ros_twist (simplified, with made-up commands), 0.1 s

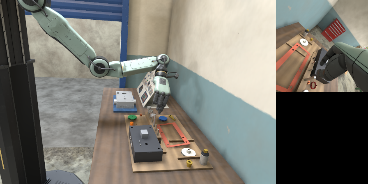R 672 117 953, -14 -11 -98, 30 -95 6, 7, tips 19 37 149, 21 75 150, 8 52 89, -13 48 80. Base. Camera 748 -782 1343, -20 92 -32, 97 23 7

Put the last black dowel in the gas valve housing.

twist: {linear: {x: 0.048, y: -0.250, z: -0.014}, angular: {x: 0.04, y: 0.02, z: -0.73}}
gripper: {position: 0.007}
thumb: {thumb_x: 0.000, thumb_y: 0.000, thumb_z: 0.000}
index: {index_x: 0.000, index_y: 0.000, index_z: 0.000}
middle: {middle_x: 0.000, middle_y: 0.000, middle_z: 0.000}
ring: {ring_x: 0.000, ring_y: 0.000, ring_z: 0.000}
cmd_vel: {linear: {x: 0.000, y: 0.000}, angular: {z: 0.00}}
